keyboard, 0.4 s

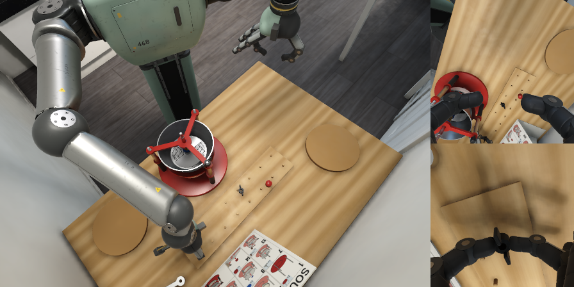R -129 834 65, 0 100 0, -52 0 85, 12, tips 0 -16 128, 23 88 141, 0 14 130, -23 83 144. L 122 520 502, 0 100 0, 92 0 -40, 40, tips 0 29 129, 23 -102 129, 0 -28 130, -23 -102 129. Base. Camera 873, -6 90 43, 100 7 0

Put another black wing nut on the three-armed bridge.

R> d1 r43 w15 x12
